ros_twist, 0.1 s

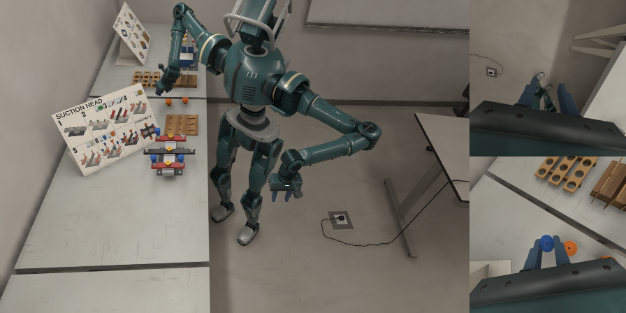R 156 -533 961, 4 -58 -82, -100 -4 -2, 23. L 321 413 1042, 1 0 -100, 73 -68 1, 40. Base. Camera 990 694 1970, -55 -43 -72, -67 74 7

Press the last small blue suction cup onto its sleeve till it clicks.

right_twist: {linear: {x: -0.019, y: 0.189, z: 0.032}, angular: {x: 0.05, y: 0.01, z: -1.39}}
right_gripper: {position: 0.013}
left_twist: {linear: {x: 0.000, y: 0.000, z: 0.000}, angular: {x: 0.00, y: 0.00, z: 0.00}}
left_gripper: {position: 0.040}
cmd_vel: {linear: {x: 0.000, y: 0.000}, angular: {z: 0.00}}
